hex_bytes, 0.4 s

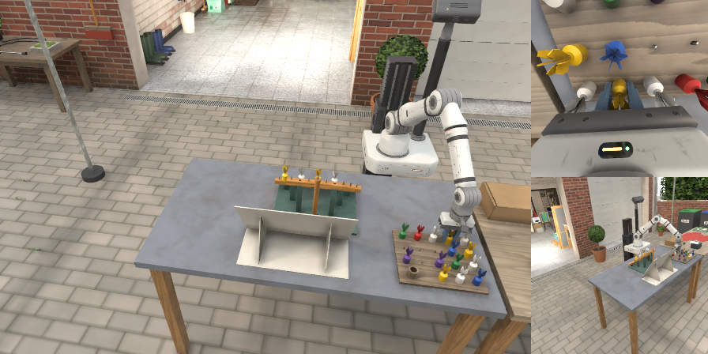R 712 1096 979, 0 100 0, -99 0 16, 25. Base. Camera 1126, -1 62 78, 100 1 0

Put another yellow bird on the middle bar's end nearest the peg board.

80180C667800800800D77800800800
